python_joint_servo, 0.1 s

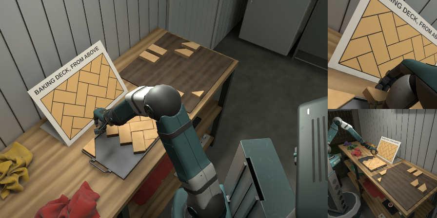R joints 54 31 114 -9 11, 414 -459 76, 17 -4 -98, 44 -89 11, 25, tips 15 23 124, 21 59 126, 4 67 126. Torso joints 639. Base. Camera 249 348 1114, -9 -65 -76, -99 11 3
arm.servo_j([0.951, 0.535, 1.995, -0.155, 0.200])
arm.gripper.move(0.025)
arm.move_thumb(0.015, 0.023, 0.124)
arm.move_index(0.021, 0.059, 0.126)
arm.move_middle(0.004, 0.067, 0.126)
torso.move(0.639)
base.move(0.000, 0.000, 0.000)

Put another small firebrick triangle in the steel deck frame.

arm.servo_j([0.950, 0.552, 1.983, -0.145, 0.214])
arm.gripper.move(0.010)
arm.move_thumb(0.016, 0.037, 0.121)
arm.move_index(0.021, 0.050, 0.122)
arm.move_middle(0.004, 0.062, 0.124)
